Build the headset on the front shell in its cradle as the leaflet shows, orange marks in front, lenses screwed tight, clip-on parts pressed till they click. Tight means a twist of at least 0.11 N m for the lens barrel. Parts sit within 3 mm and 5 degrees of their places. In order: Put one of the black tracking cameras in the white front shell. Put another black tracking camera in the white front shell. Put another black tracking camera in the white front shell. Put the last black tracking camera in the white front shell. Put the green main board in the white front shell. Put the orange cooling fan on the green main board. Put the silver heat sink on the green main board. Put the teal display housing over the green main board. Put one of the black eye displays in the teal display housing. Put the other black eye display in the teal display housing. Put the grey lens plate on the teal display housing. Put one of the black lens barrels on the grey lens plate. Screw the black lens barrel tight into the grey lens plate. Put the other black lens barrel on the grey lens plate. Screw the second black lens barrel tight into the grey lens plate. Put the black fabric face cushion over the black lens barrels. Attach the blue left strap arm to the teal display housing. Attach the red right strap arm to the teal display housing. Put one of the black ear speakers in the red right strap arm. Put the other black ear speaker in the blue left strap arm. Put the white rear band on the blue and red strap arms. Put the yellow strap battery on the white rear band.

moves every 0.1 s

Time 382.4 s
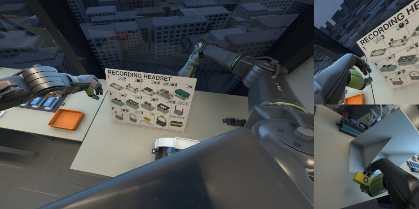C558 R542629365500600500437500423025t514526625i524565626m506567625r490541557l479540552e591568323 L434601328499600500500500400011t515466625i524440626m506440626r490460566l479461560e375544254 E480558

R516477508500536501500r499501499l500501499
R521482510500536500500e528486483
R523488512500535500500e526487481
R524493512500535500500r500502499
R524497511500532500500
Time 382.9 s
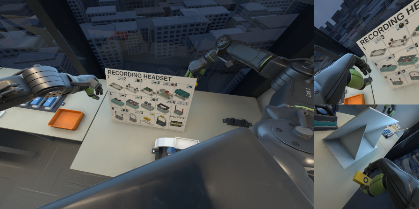C558 R554621372500600500401500486025t514526625i524565626m506567625r490543556l478541551e606562312 L434601328499600500500500400011t515466625i524440626m506440626r490460566l479461560e375544254 E480558

R521497511500529500500
R516498508500522500500
R511499505500516500500
R505499502500508500500
R501498500501502500500
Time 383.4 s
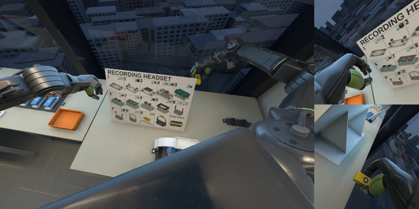C558 R561620375499600499401499517025t514526625i524565626m506567625r490543556l478541551e612559306 L434601328499600500500500400011t515466625i524440626m506440626r490460566l479461560e375544254 E480558

hold
hold
B499500499
B495504492
B486512480
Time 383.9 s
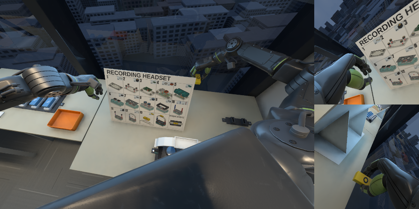C558 R561621375499600500401499517025t514526625i524565626m506567625r490543556l478541551e611559306 L434601328499600500500500400011t515466625i524440626m506440626r490460566l479461560e375543252 E480558

B476520466
B467528453
B461535442
B456539435
B454541431
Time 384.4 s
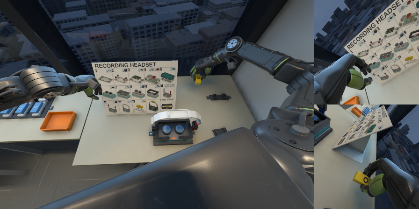C558 R560620375499600500401499517025t514526625i524565626m506567625r490543556l478541551e611559312 L433600328499600501500501400011t515466625i524440626m506440626r490460566l479461560e375543253 E480558

B454542430
R499500501t503511497 B455541432
B458537438
B464532446
B471525457
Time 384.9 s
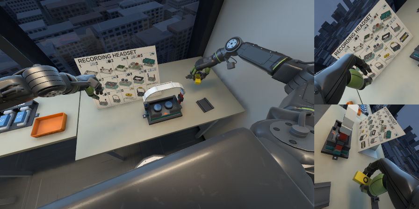C558 R561620376499600501401499516025t515526624i524566626m506566625r490543556l478541551e611560312 L434601329499600501500501400011t515466625i524440626m506440626r490460566l479461560e376544256 E480558

B479518469
B489509484
hold
Rt500511498
hold
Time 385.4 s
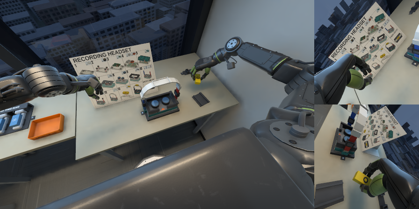C558 R561621376499600500401499517025t515526625i524566626m506566625r490543556l478541551e612559306 L434601328499600500500500400011t515466625i524440626m506440626r490460566l479461560e375544254 E480558

hold
hold
hold
hold
hold
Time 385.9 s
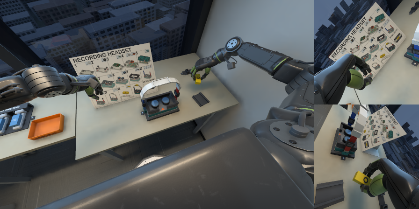C558 R561620376499600500401499517025t514526625i524566626m506566625r490543556l478541551e612559306 L434601328499600501500501400011t515466625i524440626m506440626r490460566l479461560e375544254 E480558

hold
hold
R496488490500505500500
R491477479500510500500
R486465469501515500500
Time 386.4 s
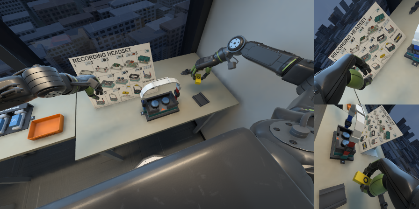C558 R558614370500600500404500526025t514526625i524566626m506566625r490543556l478541551e615556302 L434601328499600500500500400011t515466625i524440626m506440626r490460566l479461560e375543254 E480558

R483457462500519500500
R481453459500521500500
R479453459499522500500
R475455460499522501500
R469458463499521501500
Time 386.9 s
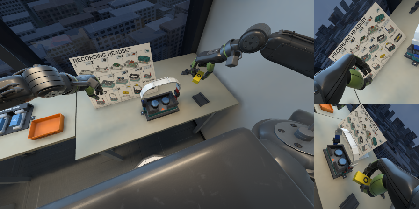C558 R547590349500600501421499562025t514526625i524566626m506566625r490543556l478541551e624546286 L434601329499600500500500400011t515466625i524440626m506440626r490460566l479461560e375544254 E480558

R459464470499521500500
R449472478499522500500
R442483489499522501500e460517567
R438492497499522501500e442514575
R441499501499521500500
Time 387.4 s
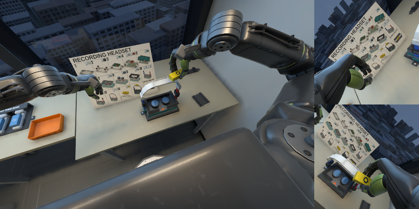C558 R518580342500600500452500588025t514526625i524566626m506566625r490543556l478541551e608552312 L434601329499600500500500400011t515466625i524440626m506440626r490460566l479461560e375544254 E480558

R449504501500518500500
R466509499500511500500
R483513498500506500500
R495510499
R499504499
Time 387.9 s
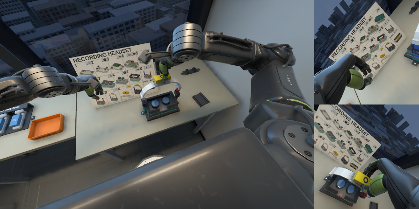C558 R506585342500600500466500594025t514526625i524566626m506566625r490543556l478541551e588557327 L434601328499600500500500400011t515466625i524440626m506440626r490460566l479461560e376544254 E480558

R500500500500500501500
hold
hold
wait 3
R501499498
hold
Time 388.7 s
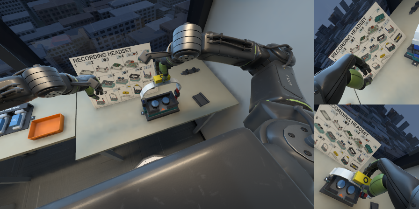C558 R505586342499600500466500594025t514526625i524566626m506566625r490543556l478541551e589557327 L434601328499600500500500400011t515466625i524440626m506440626r490460566l479461560e376544254 E480558

Rt502511497i499494499
hold
hold
R500502500501501499500
R499504501501502499500
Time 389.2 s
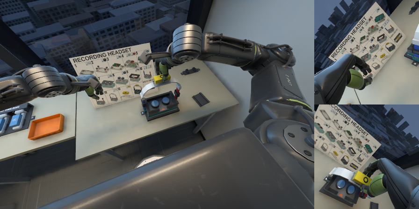C558 R506586343500600500467500594025t515527624i524566626m506567625r490543556l478541551e588557327 L434601328499600500500500400011t515466625i524440626m506440626r490460566l479461560e376544254 E480558

R499505501
R500505500500501500500
R501505499
R501504499
R500503499
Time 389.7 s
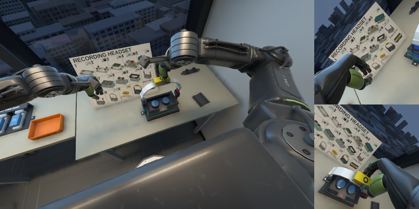C558 R505589343500600500468500595025t515527624i524566626m506567625r490543556l478541551e588559327 L434601328499600500500500400011t515466625i524440626m506440626r490460566l479461560e376544254 E480558

R500503499
hold
hold
R501503499t501514497i499492498m500495498r500500501
R501505498t502523493i498488496m500491496r500499501l500500501
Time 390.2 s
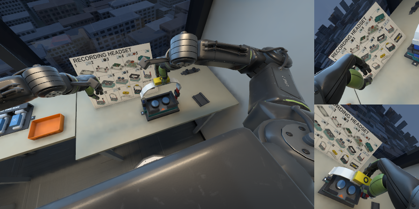C558 R505590343500600501468499595024t514527624i524565626m506566625r490543556l478541551e588559327 L434601328499600500500500400011t515466625i524440626m506440626r490460566l479461560e376544254 E480558

R501507498t503531489i498484495m500487495
R501508498t504531488
R501509498r500501499l500500499
R501510498t504530489i498484495
Ri498483494
hold
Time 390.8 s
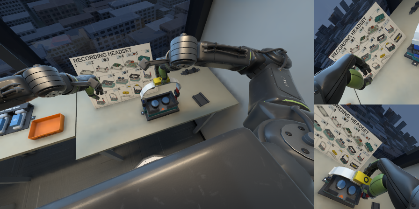C558 R505591344499600502469498595023t514527624i524565626m507566624r490543556l478541551e588560327 L434601329499600500500500400011t515466625i524440626m506440626r490460566l479461560e376544255 E480558

hold
R501503499
R501499499t503523493i498488497m499491497
R500499499t501508498i499496499m500497499
Rt500499500i500501500m500501500
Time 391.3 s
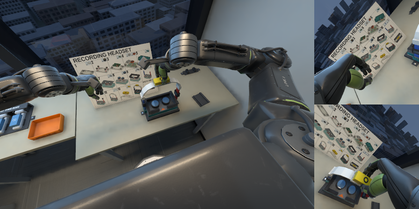C558 R505590343500600500468500595024t514527624i524565626m507566625r490543556l478541551e588559327 L434601328499600500500500400011t515466625i524440626m506440626r490460566l479461560e376544254 E480558

Rt500497500i500503500m500503500
Rt500496500i500505500m500505500
Rt500493500i500509500m500508500r500498504l501499504
Rt500495500i500506500m500505501r500499503l500499503
Rt501498500r500498507l501498506
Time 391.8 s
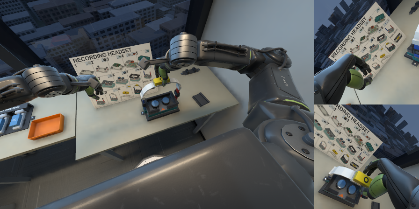C558 R505591343500600500468500595040t514519624i524574626m507574625r490542559l478540554e588560327 L434601328499600500500500400011t515466625i524440626m506440626r490460566l479461560e376544254 E480558

Rr500499504l500500503
R501498499r500500504l500500503
R502497500r500500502l500500502
R507491501r500500502
R516484504
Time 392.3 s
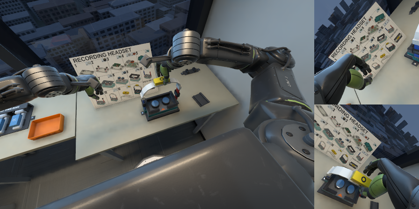C558 R508588344500600500468500595040t515520624i524574626m507574626r490541564l478540558e589559326 L434601328499600500500500400011t515466625i524440626m506440626r490460566l479461560e376544254 E480558

R531481510r500499502l501500501
R545482515t500494500i500505500m499506500
R552484517t500490500i500510500m499510500e547485463
R552486517
R548488516
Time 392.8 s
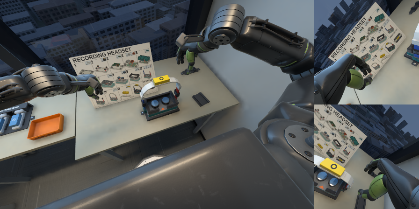C558 R532579353500600500468500595058t515511624i524583626m506583626r490540566l479540559e610551310 L434600328499600500500500400011t515466625i524440626m506440626r490460566l479461560e375543254 E480558

R542489514
R532491511t500499500
R522494507
R511497503
R503498500
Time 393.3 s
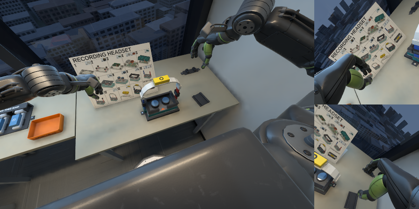C558 R545576357500600500468500595060t515509624i524584626m506584626r490540566l479540559e618549299 L434600328499600500500500400011t515466625i524440626m506440626r490460566l479461560e375543254 E480558

hold
hold
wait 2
R498499499
hold
hold
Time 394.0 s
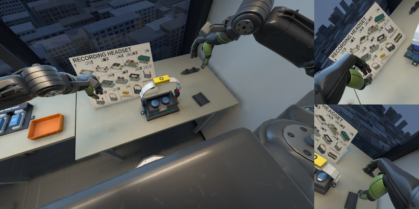C558 R545576357500600500468500595060t515509624i524584626m506584626r490540566l479540559e618549299 L434600328499600500500500400011t515466625i524440626m506440626r490460566l479461560e375543254 E480558

hold
hold
hold
hold
hold
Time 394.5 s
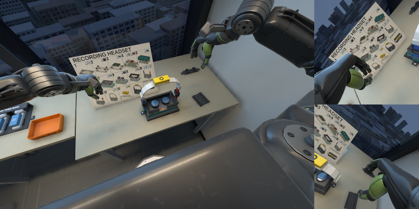C558 R545576357500600500468500595060t515509624i524584626m506584626r490540566l479540559e618549299 L434600328499600500500500400011t515466625i524440626m506440626r490460566l479461560e375543254 E480558

hold
hold
hold
hold
hold
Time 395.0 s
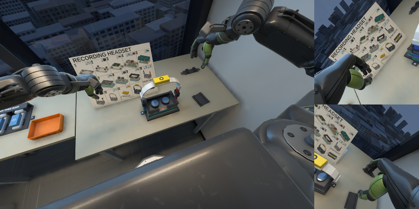C558 R545576357500600500468500595060t515509624i524584626m506584626r490540566l479540559e618549299 L434600328499600500500500400011t515466625i524440626m506440626r490460566l479461560e375543254 E480558

done
